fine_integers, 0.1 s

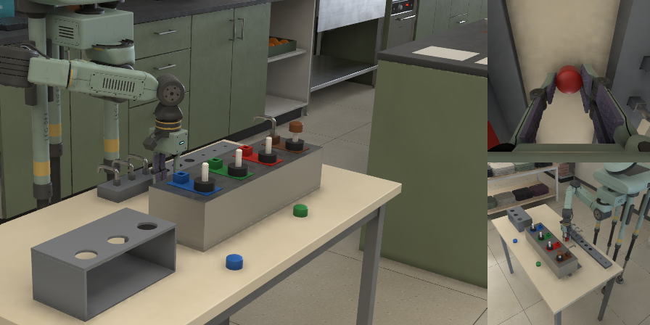R 511 -97 29, 0 0 -100, -100 -1 0, 34. Base. Camera 1715 -1606 753, -51 79 -32, 83 56 5
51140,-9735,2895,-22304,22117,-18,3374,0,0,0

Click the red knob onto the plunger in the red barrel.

51622,-9569,6695,-23062,21325,-18,3,-3,-15,-1
